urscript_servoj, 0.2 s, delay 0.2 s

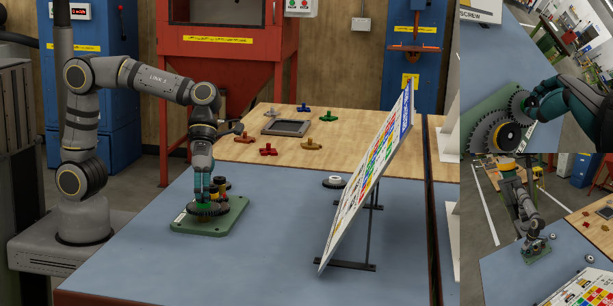R joints 7 -1 1 103 -37 72 86, 426 -136 71, 1 2 -100, 13 -99 -1, 22, tips 14 23 104, 20 58 105, 6 58 105. Torso joints 358. Base. Camera 818 -1370 558, -25 92 -29, 96 27 1
servoj([0.1211, -0.0237, 0.0136, 1.8024, -0.6438, 1.2520, 1.5054])
rq_move(185)
set_thumb([0.014, 0.023, 0.104])
set_index([0.020, 0.058, 0.105])
set_middle([0.006, 0.058, 0.105])
set_torso([0.358])
set_base([0.000, 0.000, 0.0000])

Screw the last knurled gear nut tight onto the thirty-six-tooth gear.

servoj([0.1086, 0.2271, 0.0151, 1.5095, -0.5932, 1.6679, 1.9928])
rq_move(179)
set_thumb([0.013, 0.022, 0.104])
set_index([0.020, 0.059, 0.105])
set_middle([0.006, 0.060, 0.105])
set_base([0.000, 0.000, 0.0002])
